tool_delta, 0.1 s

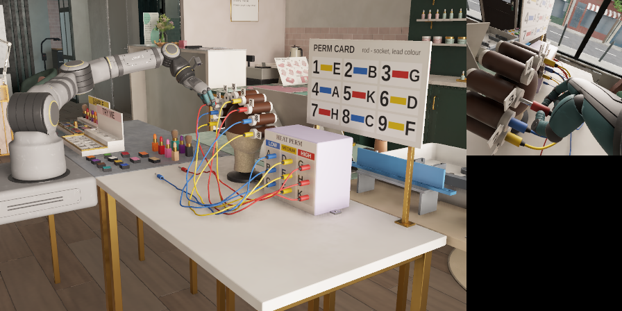R -73 248 1613, 39 89 25, 49 3 -87, 3, tips 16 28 90, 15 49 92, 6 38 54. Base. Camera 486, 0 25 97, 100 0 0

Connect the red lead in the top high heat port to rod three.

R510499504500502500497t501510494i502489493m500500500 B500500500
